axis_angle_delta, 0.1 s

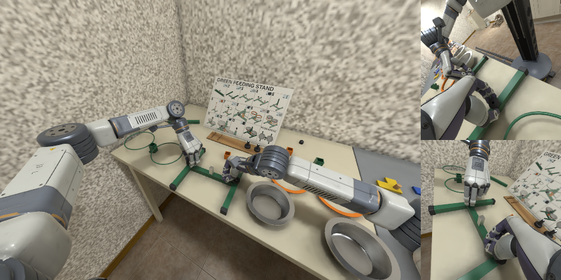R 485 45 888, -16 30 -94, 87 49 0, 0, tips 16 40 124, 24 50 125, 6 47 122, -10 41 61, -21 40 55. L 531 211 890, -1 0 -100, 57 82 -1, 20, tips 15 -27 124, 24 -64 126, 6 -60 124, -10 -42 56, -22 -41 51. Base. Head 14 39. Camera 133 21 1356, 76 19 -62, 24 -97 0

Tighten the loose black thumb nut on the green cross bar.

right position: 0.0 -0.2 -0.7; rotation: -0.53 0.81 -0.25 0.5; thumb: 0.0 0.4 -0.2; index: -0.1 -0.2 -0.1; middle: 0.0 0.2 0.3; ring: 0.0 -0.1 0.0; little: 0.0 0.0 0.1
left position: 0.0 0.3 0.0; rotation: 0.02 0.00 -1.00 27.7; gripper: 0.5; thumb: 0.0 -0.6 -0.2; index: -0.1 0.9 -0.3; middle: 0.0 0.3 -0.1; ring: -0.1 0.0 0.0; little: 0.0 0.0 0.0
base: 0.0 0.0 0.0
